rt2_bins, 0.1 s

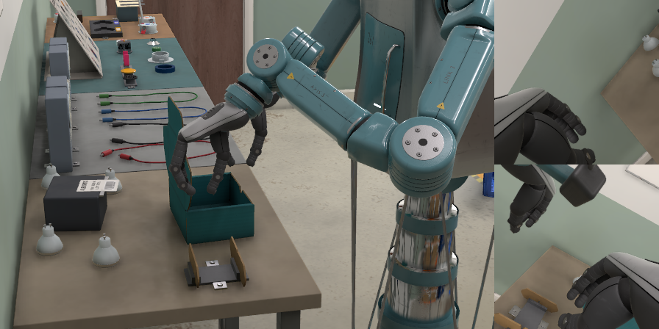R 412 87 204, 8 26 -96, 99 -8 7, 20, tips 15 29 124, 21 64 126, 4 64 125. L 508 238 221, 9 21 -97, -100 -3 -9, 20, tips 15 -29 124, 21 -65 126, 4 -64 125. Base. Camera 687 1420 724, -20 -91 -36, -98 21 0

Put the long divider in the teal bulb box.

0 128 128 118 128 128 128 201 128 128 128 128 128 128 128 128 128 128 128 118 128 128 128 200 128 128 128 128 128 128 128 128 128 128 128 128
